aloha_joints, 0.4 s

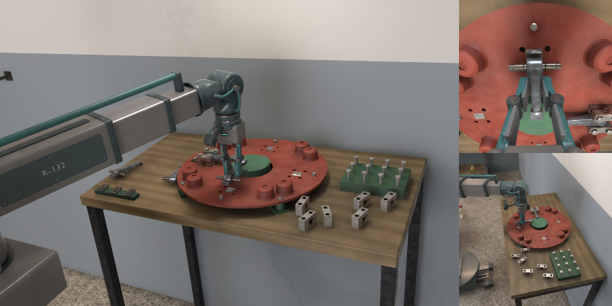R joints 22 94 125 62 0 -94 -22, 647 -246 902, 0 0 -100, 0 100 0, 19. Torso joints 597. Camera -374 -805 1468, 80 44 -41, 45 -89 -9
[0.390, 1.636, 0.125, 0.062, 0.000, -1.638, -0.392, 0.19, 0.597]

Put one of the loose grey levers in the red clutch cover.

[0.390, 1.609, 0.124, 0.062, 0.000, -1.611, -0.392, 0.10, 0.597]
